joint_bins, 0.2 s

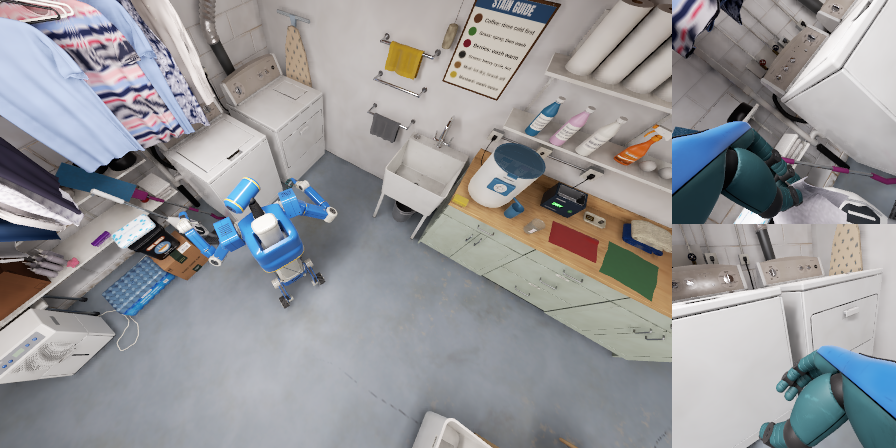R joints -32 47 21 135 -118 44 -125, 421 -321 789, 36 68 -64, 89 -46 0, 40, tips 15 19 124, 21 74 125, 4 74 125. L joints 6 31 42 133 -138 93 173, 460 460 897, 37 13 -92, -93 -1 -38, 0, tips 14 -31 125, 22 -45 124, 3 -46 126. Torso joints 447. Base. Camera -828 14 2350, 39 -27 -88, -55 -83 1

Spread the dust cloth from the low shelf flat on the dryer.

128 128 128 128 128 128 128 107 128 128 128 128 128 128 128 128 128 128 128 128 128 128 128 128 0 128 128 128 128 128 128 128 128 128 128 134 104 131
